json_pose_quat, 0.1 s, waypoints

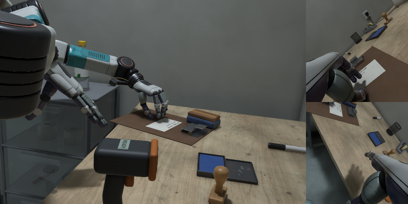R 262 159 125, -22 -11 -97, 87 42 -25, 93, tips 15 -10 122, 27 140 92, 4 150 97, -18 142 92, -38 121 81. L 405 596 28, 34 -15 -93, -85 37 -37, 23, tips 15 -29 122, 21 -66 123, 4 -66 123, -13 -67 120, -28 -69 108. Camera 586 -432 359, -18 95 -26, 98 20 7
{"right": {"position": [0.262, 0.159, 0.125], "rotation": [0.067, -0.528, -0.840, 0.105], "gripper": 0.093, "thumb": [0.015, -0.010, 0.122], "index": [0.027, 0.140, 0.092], "middle": [0.004, 0.150, 0.097], "ring": [-0.018, 0.142, 0.092], "little": [-0.038, 0.121, 0.081]}, "left": {"position": [0.405, 0.596, 0.028], "rotation": [0.103, -0.540, 0.821, -0.158], "gripper": 0.023, "thumb": [0.015, -0.029, 0.122], "index": [0.021, -0.066, 0.123], "middle": [0.004, -0.066, 0.123], "ring": [-0.013, -0.067, 0.120], "little": [-0.028, -0.069, 0.108]}}

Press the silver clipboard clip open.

{"right": {"position": [0.262, 0.159, 0.124], "rotation": [0.068, -0.529, -0.839, 0.105], "index": [0.027, 0.140, 0.093], "little": [-0.039, 0.120, 0.081]}, "left": {"position": [0.416, 0.591, 0.037], "rotation": [0.103, -0.539, 0.821, -0.158], "gripper": 0.046, "thumb": [0.015, -0.015, 0.122], "index": [0.021, -0.079, 0.123], "middle": [0.004, -0.079, 0.123], "ring": [-0.013, -0.079, 0.120], "little": [-0.028, -0.081, 0.107]}}
